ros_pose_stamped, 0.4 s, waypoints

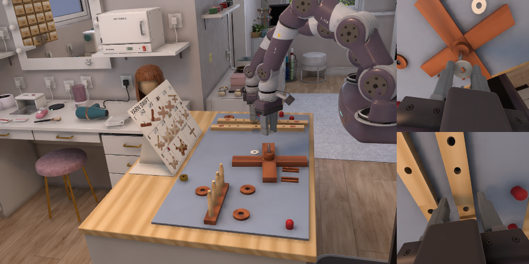R 503 -377 52, -1 0 -100, -1 -100 0, 50. L 393 9 148, -1 1 -100, -64 -77 0, 32. Base. Camera 269 1273 703, 28 -88 -40, -96 -26 -8
right_pose: {position: {x: 0.5027, y: -0.3769, z: 0.0518}, orientation: {x: 1.000, y: -0.007, z: -0.004, w: 0.002}}
right_gripper: {position: 0.0504}
left_pose: {position: {x: 0.3935, y: 0.0090, z: 0.1478}, orientation: {x: -0.941, y: 0.339, z: 0.006, w: 0.002}}
left_gripper: {position: 0.0317}
base: {forward: 0.0000, left: 0.0000, turn_left: 0.000}

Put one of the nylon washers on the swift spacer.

right_pose: {position: {x: 0.5053, y: -0.3777, z: 0.0391}, orientation: {x: 1.000, y: -0.007, z: -0.003, w: 0.002}}
left_pose: {position: {x: 0.3935, y: 0.0122, z: 0.1261}, orientation: {x: -0.941, y: 0.337, z: 0.004, w: 0.003}}
left_gripper: {position: 0.0219}
base: {forward: 0.0001, left: 0.0001, turn_left: 0.000}
